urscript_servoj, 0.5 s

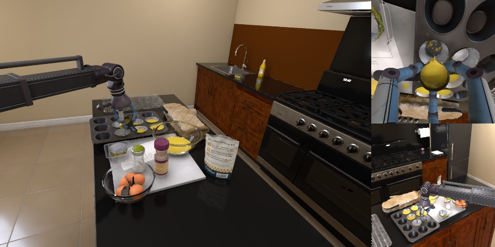R joints -80 203 191 -3 -81 -39, 217 857 1019, 9 15 -99, -50 86 8, 52, tips 0 -32 146, 31 17 146, -31 17 146. Torso joints 782. Camera 756 184 1463, -30 84 -46, 93 37 7
servoj([-1.3952, 0.203, 0.191, -0.0606, -1.4108, -0.6880])
rq_move(161)
set_thumb([0.000, -0.032, 0.146])
set_index([0.031, 0.017, 0.146])
set_middle([-0.031, 0.017, 0.146])
set_torso([0.782])

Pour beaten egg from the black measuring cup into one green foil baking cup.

servoj([-1.4100, 0.188, 0.175, -0.1149, -1.2888, -0.6620])
rq_move(188)
set_thumb([0.000, -0.024, 0.144])
set_index([0.019, 0.011, 0.143])
set_middle([-0.019, 0.011, 0.143])
